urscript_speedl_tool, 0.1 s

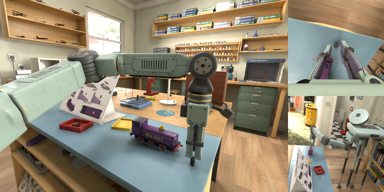R 157 240 392, 0 100 0, -38 1 -92, 27. Base. Camera 294, 0 20 98, 100 -2 0

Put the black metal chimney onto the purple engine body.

speedl(in_tool([0.001, 0.001, 0.051, -0.07, 0.05, -0.09]), a=5)
rq_move(197)
set_base([0.000, 0.000, 0.00])
